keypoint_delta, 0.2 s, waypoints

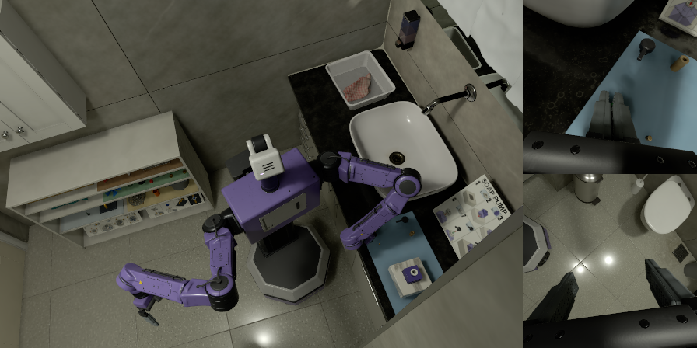R -570 1384 222, 22 90 -37, -29 -30 -91, 94. L 278 1661 602, 59 67 46, 62 0 -79, 6. Base. Camera 1705, -12 87 48, 99 14 0

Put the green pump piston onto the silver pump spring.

R500500500 L500491499496500505504500495 B500500500
